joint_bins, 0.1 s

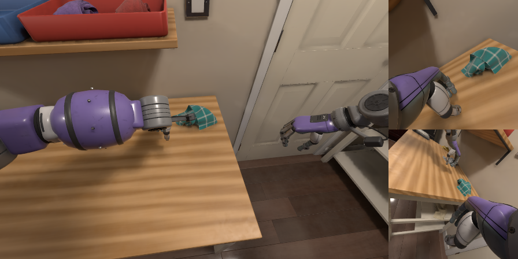R joints 119 82 -117 95 124 -43 -63, 441 -372 882, -1 0 -100, 58 82 0, 29, tips 15 25 124, 21 69 125, 4 69 125, -12 70 121. L joints 100 30 -95 105 36 -81 93, 538 55 883, 2 0 -100, -98 -17 -2, 28, tips 15 -25 124, 21 -68 125, 4 -68 126, -12 -69 122. Torso joints 439. Base. Head -6 49. Camera 161 -9 1319, 66 -7 -75, -10 -99 0

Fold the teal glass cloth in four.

128 128 128 128 128 128 127 78 128 128 128 128 128 128 128 128 128 128 128 128 128 128 128 128 128 128 128 73 128 128 128 128 128 128 128 128 128 128 128 128 128 128 126 128 128 128
